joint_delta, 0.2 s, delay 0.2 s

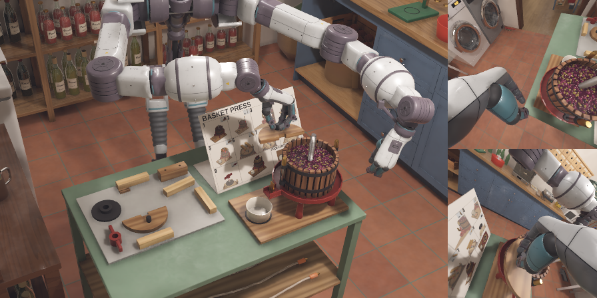R joints 106 16 -85 97 92 -55 -15, 616 244 304, 6 5 -100, -4 100 5, 6, tips 21 40 153, 30 69 155, 6 65 153. L joints 103 44 -77 40 99 -90 -27, 820 511 246, -53 -3 -85, -76 47 45, 3, tips 21 -41 153, 24 -76 155, 9 -54 93. Torso joints 496. Base. Camera 2112 -334 1449, -76 20 -62, 23 97 3

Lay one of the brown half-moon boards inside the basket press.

R472361528279628406234494t504517495i499485494m500497498 L500500500502500500502501t500500500i500500500m500499499 B500500500
